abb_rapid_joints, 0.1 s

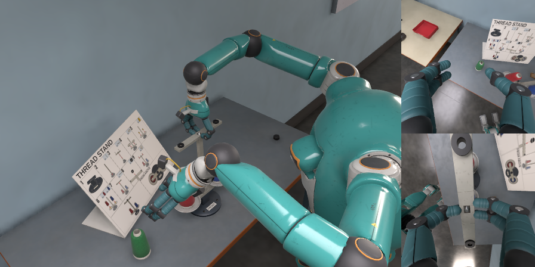R joints 110 47 -78 87 106 -90 100, 496 -75 336, 0 3 -100, 80 -60 -2, 18, tips 0 -20 129, 12 16 130, -12 16 130. L joints 98 95 -68 117 -97 59 -49, 541 301 434, 70 -14 -70, -19 -98 0, 64, tips 0 41 145, 12 -40 147, -12 -40 147. Torso joints 471. Base. Camera 324 874 1088, 14 -78 -61, -99 -13 -5
T_ROB_R: MoveAbsJ [110.0,47.3,-78.4,86.7,106.0,-90.1,99.7], vmax, fine, tool0;
T_ROB_R: g_MoveTo 18.4;
T_ROB_R: Set_thumb [0.0,-19.7,129.1];
T_ROB_R: Set_index [11.5,15.6,130.2];
T_ROB_R: Set_middle [-11.5,16.0,130.0];
T_ROB_L: MoveAbsJ [98.2,95.2,-68.2,116.7,-97.3,59.1,-48.7], vmax, fine, tool0;
T_ROB_L: g_MoveTo 63.8;
T_ROB_L: Set_thumb [0.0,40.9,145.3];
T_ROB_L: Set_index [11.5,-39.9,146.8];
T_ROB_L: Set_middle [-11.5,-40.0,146.7];
Set_torso [471.2];
Set_base [0.0,0.0,0.0];

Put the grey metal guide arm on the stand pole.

T_ROB_R: MoveAbsJ [109.7,47.4,-78.4,86.7,105.8,-89.9,99.6], vmax, fine, tool0;
T_ROB_R: g_MoveTo 3.4;
T_ROB_R: Set_thumb [0.0,-8.4,123.0];
T_ROB_R: Set_index [11.5,5.2,124.9];
T_ROB_R: Set_middle [-11.5,6.0,125.1];
T_ROB_L: Set_thumb [0.0,41.1,145.3];
T_ROB_L: Set_index [11.5,-40.2,146.8];
T_ROB_L: Set_middle [-11.5,-40.5,146.8];
Set_base [0.0,-0.1,0.0];
